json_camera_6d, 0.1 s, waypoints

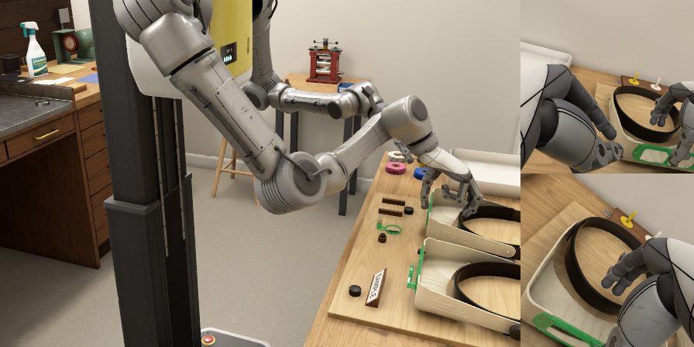R 421 73 1169, 1 91 41, 93 15 -34, 72, tips 11 7 134, 26 95 135, 7 95 135, -11 43 71. L 383 -39 1279, 3 89 -46, -100 6 6, 0, tips 17 -39 134, 18 -62 136, 7 -47 80, -11 -43 71. Base. Camera 1466, 0 -91 -40
{"right": {"position": [0.421, 0.073, 1.169], "rotation": [0.370, -0.380, 0.848, 0.929, 0.146, -0.340], "gripper": 0.072, "thumb": [0.011, 0.007, 0.134], "index": [0.026, 0.095, 0.135], "middle": [0.007, 0.095, 0.135], "ring": [-0.011, 0.043, 0.071]}, "left": {"position": [0.383, -0.039, 1.279], "rotation": [-0.087, -0.457, -0.885, -0.996, 0.064, 0.065], "gripper": 0.000, "thumb": [0.017, -0.039, 0.134], "index": [0.018, -0.062, 0.136], "middle": [0.007, -0.047, 0.080], "ring": [-0.011, -0.043, 0.071]}, "base": [0.000, 0.000, 0.000]}

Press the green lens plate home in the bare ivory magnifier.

{"right": {"position": [0.411, 0.044, 1.150], "rotation": [0.362, -0.387, 0.848, 0.932, 0.139, -0.334], "gripper": 0.070, "thumb": [0.011, 0.007, 0.134], "index": [0.026, 0.095, 0.135], "middle": [0.007, 0.094, 0.135], "ring": [-0.011, 0.044, 0.070]}, "left": {"position": [0.383, -0.039, 1.279], "rotation": [-0.087, -0.457, -0.885, -0.996, 0.064, 0.065], "gripper": 0.000, "thumb": [0.017, -0.039, 0.134], "index": [0.017, -0.062, 0.135], "middle": [0.007, -0.048, 0.080], "ring": [-0.011, -0.043, 0.071]}, "base": [0.001, -0.001, 0.000]}
